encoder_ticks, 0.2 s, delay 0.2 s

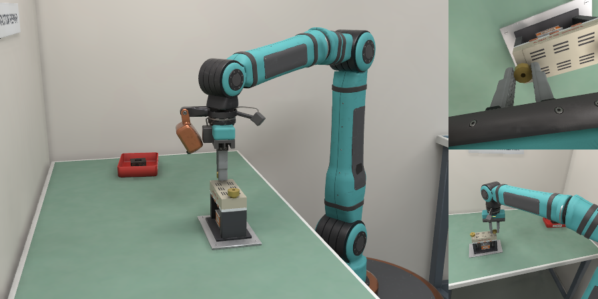R joints -39 -5 102 0 82 40, 492 342 983, 0 0 -100, 2 100 0, 25. Camera 649 1530 1359, -13 -96 -26, -99 14 0
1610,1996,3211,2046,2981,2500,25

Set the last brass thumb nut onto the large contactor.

1610,1997,3213,2048,2980,3207,0
